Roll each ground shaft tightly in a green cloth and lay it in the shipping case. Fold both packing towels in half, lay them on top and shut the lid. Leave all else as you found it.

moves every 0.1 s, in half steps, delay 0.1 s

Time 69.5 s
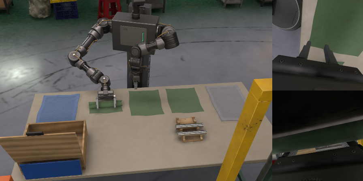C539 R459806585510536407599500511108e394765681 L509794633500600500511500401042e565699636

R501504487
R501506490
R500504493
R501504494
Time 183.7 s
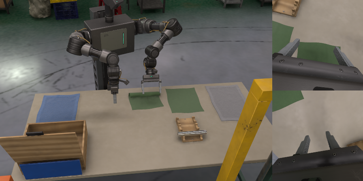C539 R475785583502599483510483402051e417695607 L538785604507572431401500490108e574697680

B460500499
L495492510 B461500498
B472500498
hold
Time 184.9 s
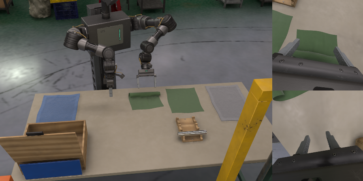C539 R467785599502598483510483402051e410695622 L530785619507572431401500490108e566697696

hold
hold
hold
L492504498498504501500
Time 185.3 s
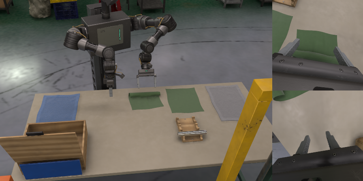C539 R467784599502598483510482402051e410695622 L530785619507572431401500490108e567697696

L476508496498510504500
L455514496494516506500
L435516494489522509500e518550495
L419518495483528511500e527568497
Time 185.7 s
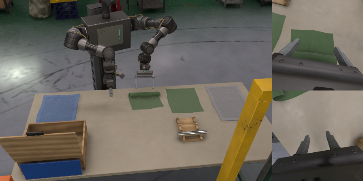C539 R467784599502598483510482402051e410695622 L524787618500570429400497498108e567700696

L413512494479530511500e532580501
L414502496473528513500e535594506
L421490496468524513500e536604512
L438480497465516513500e536612520
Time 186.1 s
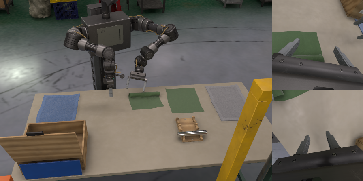C539 R467785599502598483510483402051e410695622 L507789617480558421402491518108e573715695

R500500500 L462472496463506509500e532618527
L489472498464494507500e528620532
L517476501469486503500e523618540
L544484505476478499500e520612546
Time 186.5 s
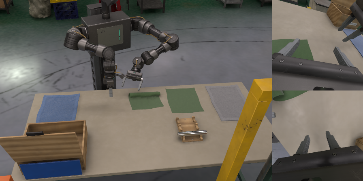C539 R467785599502598483510483402051e410695622 L500784616476537410403490522108e579736699

L564494511482474495500e516606551
L575506516488470493500e512594552
L578514521496472493500e508582550
L574520524500474493500e506568546
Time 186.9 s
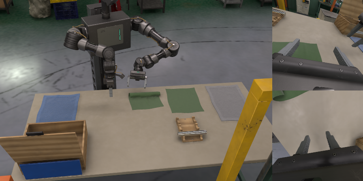C539 R467785599502598483510483402051e410695622 L513783619493528404400495506108e582756709

L564524523503478493500e503554538
L549522521506482494500e499542529
L535514513505488497500e498528520
L519508507
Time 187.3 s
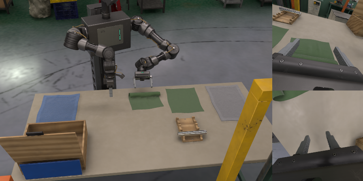C539 R467785599502598483510483402051e410695622 L524787623508530405400500492108e583767717

L507502503500498500500
hold
hold
L499500498
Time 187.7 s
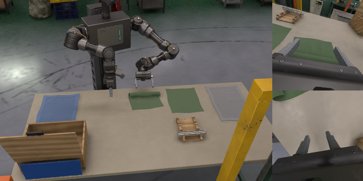C539 R467785599502598483510483402051e410695622 L526788624509531405400500490108e583769719

hold
L500504500
L500508500
L500516500
L500522500
